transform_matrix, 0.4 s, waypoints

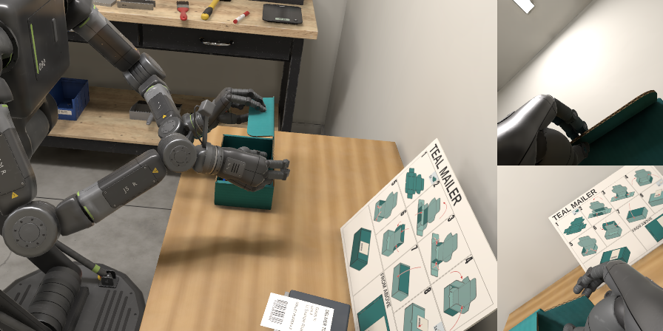R 590 -132 1007, 55 75 -37, 80 -59 0, 42, tips 15 19 124, 24 75 125, 6 75 125, -10 40 67, -22 39 60. L 554 29 1040, 100 4 -6, -6 -2 -100, 0, tips 14 -42 123, 24 -55 125, 5 -55 125, -10 -43 56, -22 -42 51. Base. Camera 536 -1087 1637, 0 83 -56, 100 5 8
right matrix: 0.216 0.805 0.553 0.590 0.296 -0.593 0.749 -0.132 0.930 0.001 -0.367 1.007; gripper: 0.042; thumb: 0.015 0.019 0.124; index: 0.024 0.075 0.125; middle: 0.006 0.075 0.125; ring: -0.010 0.040 0.067; little: -0.022 0.039 0.060
left matrix: 0.040 -0.060 0.997 0.554 -0.999 -0.025 0.038 0.029 0.022 -0.998 -0.061 1.040; gripper: 0.000; thumb: 0.014 -0.042 0.123; index: 0.024 -0.055 0.125; middle: 0.005 -0.055 0.125; ring: -0.010 -0.043 0.056; little: -0.022 -0.042 0.051
base: 0.000 0.000 0.000

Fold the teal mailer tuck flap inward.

right matrix: 0.218 0.805 0.552 0.592 0.297 -0.593 0.748 -0.133 0.930 0.001 -0.368 1.006; thumb: 0.015 0.018 0.124; middle: 0.006 0.076 0.125; little: -0.021 0.039 0.059
left matrix: 0.043 -0.230 0.972 0.557 -0.999 -0.032 0.037 0.029 0.022 -0.973 -0.231 1.052; thumb: 0.016 -0.052 0.118; index: 0.022 -0.046 0.122; middle: 0.005 -0.042 0.118; ring: -0.010 -0.042 0.056
